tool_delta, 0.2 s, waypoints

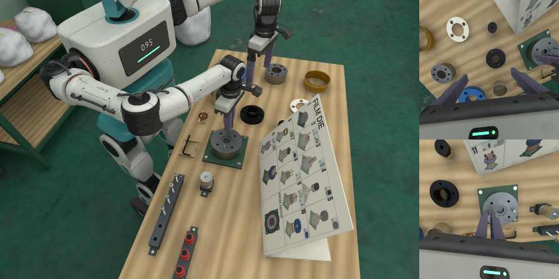R 52 728 624, 0 100 0, -49 0 -87, 8. L 168 634 803, 0 100 0, -58 0 -82, 128. Base. Camera 824, -2 79 61, 100 3 0

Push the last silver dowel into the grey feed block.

R500500507500500500492 L501500501500500500500
